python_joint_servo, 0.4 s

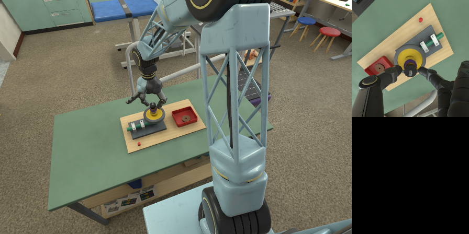R joints 7 24 18 113 -10 44 -37, 643 75 984, 0 0 -100, 59 81 0, 41, tips 0 -34 176, 30 123 159, 0 31 178, -30 116 165. Torso joints 482. Base. Head -20 50. Camera 12 177 1629, 60 -22 -77, -34 -94 0
arm.servo_j([0.127, 0.421, 0.311, 1.973, -0.179, 0.768, -0.651])
arm.gripper.move(0.041)
arm.move_thumb(0.000, -0.034, 0.176)
arm.move_index(0.030, 0.123, 0.159)
arm.move_middle(0.000, 0.031, 0.178)
arm.move_ring(-0.030, 0.116, 0.165)
torso.move(0.482)
base.move(0.000, 0.000, 0.000)
head.move(-0.349, 0.874)

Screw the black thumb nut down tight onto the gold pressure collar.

arm.servo_j([0.275, 0.449, 0.495, 1.972, -0.291, 0.786, -1.343])
arm.move_thumb(0.000, -0.033, 0.176)
arm.move_index(0.030, 0.125, 0.156)
arm.move_middle(0.000, 0.032, 0.178)
arm.move_ring(-0.030, 0.124, 0.158)
head.move(-0.348, 0.874)
